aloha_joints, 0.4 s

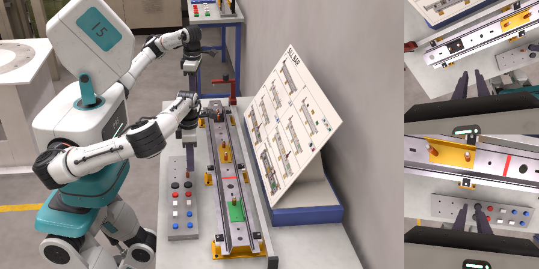R joints 114 2 -101 92 114 -81 72, 378 59 95, 0 -1 -100, 24 -97 1, 25. L joints 129 73 -96 114 -65 114 -134, 337 350 213, 0 0 -100, 0 -100 0, 22. Torso joints 297. Base. Camera 648 -1070 982, -16 82 -55, 98 18 -3
[2.260, 1.267, -1.668, 1.984, -1.131, 1.995, -2.335, 0.17, 1.994, 0.040, -1.758, 1.605, 1.992, -1.411, 1.249, 0.19, 0.297, 0.000, 0.000, 0.000]

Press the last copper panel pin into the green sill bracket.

[2.261, 1.266, -1.667, 1.983, -1.129, 1.996, -2.335, 0.17, 1.953, -0.026, -1.810, 1.632, 1.952, -1.319, 1.321, 0.19, 0.297, 0.000, 0.000, 0.000]
